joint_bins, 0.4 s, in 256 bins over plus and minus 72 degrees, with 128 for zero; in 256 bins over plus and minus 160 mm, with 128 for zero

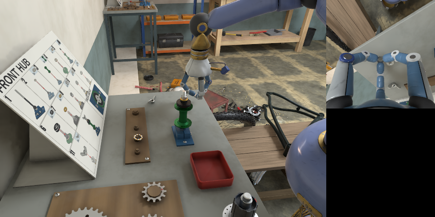R joints -66 -64 -108 100 -66 70 -39, 232 -445 32, -1 1 -100, 96 26 0, 13, tips 0 -15 132, 13 7 132, -12 7 132. Torso joints 489. Base. Camera 619 215 451, -31 -79 -53, -93 37 -1

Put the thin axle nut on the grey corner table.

126 124 123 128 124 124 130 0 128 125 130 133 130 132 123 131 132 128 128 128 128
